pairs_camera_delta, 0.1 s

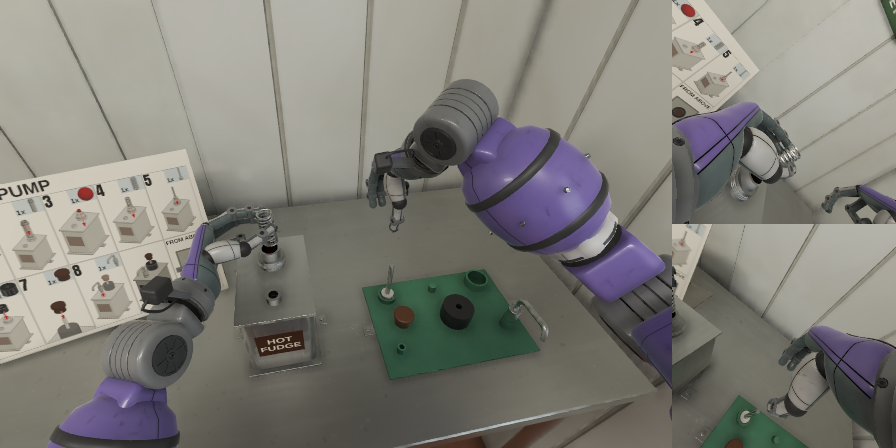R 84 -21 552, 0 77 64, -30 -61 73, 52, tips 15 13 124, 24 80 125, 6 80 125, -10 40 66. L -112 0 503, 81 -39 45, 59 53 -60, 20, tips 15 -31 124, 23 -66 125, 6 -65 125, -10 -42 56. Base. Head -17 41. Camera 1418, 0 -75 -66

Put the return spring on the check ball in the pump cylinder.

R: position x=+0 y=+0 z=+0 grip=+1 thumb thumb_x=-1 thumb_y=+0 thumb_z=+0 index index_x=+0 index_y=+0 index_z=+0 middle middle_x=+0 middle_y=+0 middle_z=+0 ring ring_x=+0 ring_y=+0 ring_z=+0 | L: position x=-1 y=+1 z=+1 rotation rx=-0.1 ry=-0.1 rz=+0.1 grip=-14 thumb thumb_x=+0 thumb_y=-11 thumb_z=-3 index index_x=-1 index_y=+5 index_z=-1 middle middle_x=+0 middle_y=+7 middle_z=-2 ring ring_x=+0 ring_y=+0 ring_z=+1 | base forward=+0 left=+0 turn_left=+0.0
